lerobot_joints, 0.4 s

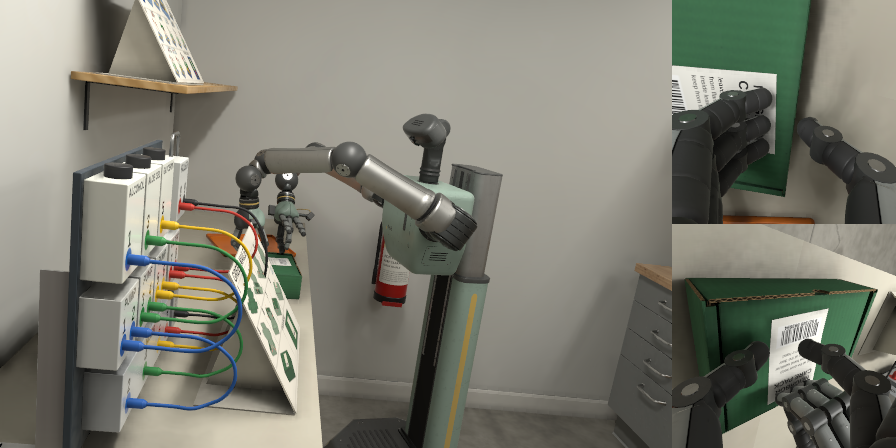R joints 113 53 -102 122 -52 22 74, 474 -77 958, 6 57 -82, -12 82 57, 22, tips 0 -21 145, 23 103 129, 0 19 147, -23 102 129. L joints 120 -12 -130 57 -70 56 -29, 586 -37 939, -12 1 -99, 99 -9 -12, 20, tips 0 20 145, 23 -18 146, 0 -18 146, -23 -19 146. Torso joints 608. Base. Camera 912 1725 1451, -31 -93 -21, -95 29 13
{"right_j1.pos": 113.0, "right_j2.pos": 52.8, "right_j3.pos": -101.8, "right_j4.pos": 121.8, "right_j5.pos": -51.9, "right_j6.pos": 21.6, "right_j7.pos": 73.8, "right_grip.pos": 18, "right_thumb_x.pos": 0.0, "right_thumb_y.pos": -20.9, "right_thumb_z.pos": 145.2, "right_index_x.pos": 23.0, "right_index_y.pos": 102.5, "right_index_z.pos": 129.1, "right_middle_x.pos": 0.0, "right_middle_y.pos": 19.0, "right_middle_z.pos": 146.8, "right_ring_x.pos": -23.0, "right_ring_y.pos": 102.2, "right_ring_z.pos": 129.2, "left_j1.pos": 120.4, "left_j2.pos": -12.5, "left_j3.pos": -130.2, "left_j4.pos": 57.3, "left_j5.pos": -70.3, "left_j6.pos": 55.7, "left_j7.pos": -29.2, "left_grip.pos": 16, "left_thumb_x.pos": 0.0, "left_thumb_y.pos": 19.9, "left_thumb_z.pos": 144.9, "left_index_x.pos": 23.0, "left_index_y.pos": -18.2, "left_index_z.pos": 146.4, "left_middle_x.pos": 0.0, "left_middle_y.pos": -18.3, "left_middle_z.pos": 146.5, "left_ring_x.pos": -23.0, "left_ring_y.pos": -18.5, "left_ring_z.pos": 146.5, "t1.pos": 607.8, "forward.pos": 0.0, "left.pos": 0.0, "turn_left.pos": 0.0}

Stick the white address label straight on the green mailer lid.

{"right_j1.pos": 117.2, "right_j2.pos": 51.2, "right_j3.pos": -106.2, "right_j4.pos": 119.2, "right_j5.pos": -53.1, "right_j6.pos": 27.6, "right_j7.pos": 39.5, "right_grip.pos": 18, "right_thumb_x.pos": 0.0, "right_thumb_y.pos": -21.0, "right_thumb_z.pos": 145.3, "right_index_x.pos": 23.0, "right_index_y.pos": 102.2, "right_index_z.pos": 129.5, "right_middle_x.pos": 0.0, "right_middle_y.pos": 18.9, "right_middle_z.pos": 146.0, "right_ring_x.pos": -23.0, "right_ring_y.pos": 101.9, "right_ring_z.pos": 129.8, "left_j1.pos": 119.9, "left_j2.pos": -11.0, "left_j3.pos": -128.1, "left_j4.pos": 59.8, "left_j5.pos": -69.7, "left_j6.pos": 51.9, "left_j7.pos": -27.4, "left_grip.pos": 17, "left_thumb_x.pos": 0.0, "left_thumb_y.pos": 20.2, "left_thumb_z.pos": 145.6, "left_index_x.pos": 23.0, "left_index_y.pos": -20.7, "left_index_z.pos": 147.6, "left_middle_x.pos": 0.0, "left_middle_y.pos": -18.8, "left_middle_z.pos": 147.5, "left_ring_x.pos": -23.0, "left_ring_y.pos": -19.6, "left_ring_z.pos": 147.5, "t1.pos": 607.6, "forward.pos": 0.0, "left.pos": 0.0, "turn_left.pos": 0.0}
